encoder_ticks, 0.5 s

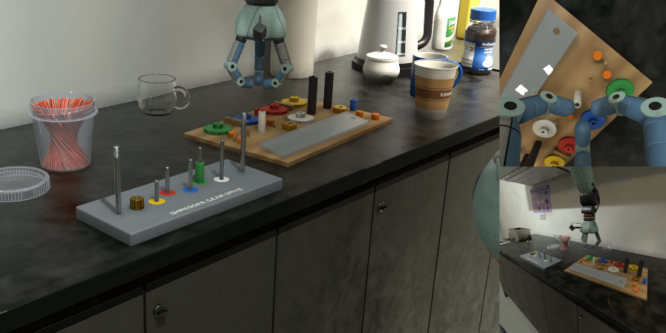R joints -13 32 98 -2 42 -2, 491 116 105, 0 1 -100, 96 28 0, 21, tips 0 -19 133, 16 9 133, -16 9 133. Torso joints 274. Base. Camera -505 1048 447, 69 -64 -34, -67 -74 3
1902,2408,3164,2025,2530,2026,21,0,-19,133,16,9,133,-16,9,133,274,0,0,2048

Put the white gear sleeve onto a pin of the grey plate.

1938,2458,3142,2026,2498,1991,20,0,-18,133,15,9,133,-15,9,133,274,0,0,2048
